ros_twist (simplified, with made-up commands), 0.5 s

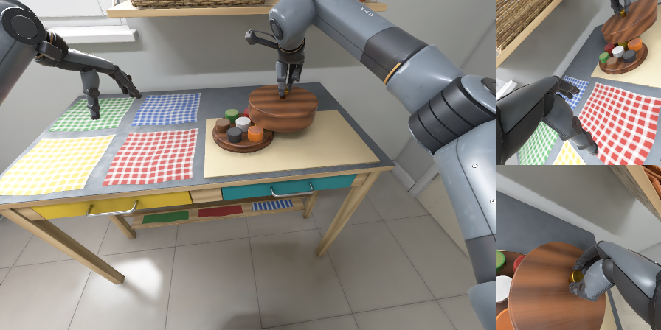R 737 -112 945, -1 0 -100, 93 -38 -1, 22, tips 17 29 123, 25 67 125, 6 67 124, -14 43 56. L 602 331 972, 0 0 -100, -91 42 0, 96, tips 17 13 122, 29 -106 123, 6 -107 125, -18 -107 121. Base. Head 0 45. Camera 132 0 1220, 71 0 -71, 0 -100 0

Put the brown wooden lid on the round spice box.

right_twist: {linear: {x: -0.014, y: 0.134, z: 0.000}, angular: {x: 0.00, y: -0.01, z: 0.00}}
right_gripper: {position: 0.007}
right_thumb: {thumb_x: 0.000, thumb_y: 0.000, thumb_z: 0.000}
right_index: {index_x: 0.000, index_y: 0.000, index_z: 0.000}
right_middle: {middle_x: 0.000, middle_y: 0.000, middle_z: 0.000}
right_ring: {ring_x: 0.000, ring_y: 0.000, ring_z: 0.000}
left_twist: {linear: {x: 0.000, y: 0.000, z: 0.000}, angular: {x: 0.00, y: 0.00, z: 0.00}}
left_gripper: {position: 0.096}
left_thumb: {thumb_x: 0.000, thumb_y: 0.000, thumb_z: 0.000}
left_index: {index_x: 0.000, index_y: 0.000, index_z: 0.000}
left_middle: {middle_x: 0.000, middle_y: 0.000, middle_z: 0.000}
left_ring: {ring_x: 0.000, ring_y: 0.000, ring_z: 0.000}
cmd_vel: {linear: {x: 0.000, y: 0.000}, angular: {z: 0.000}}
head: {pan: 0.00, tilt: 0.00}
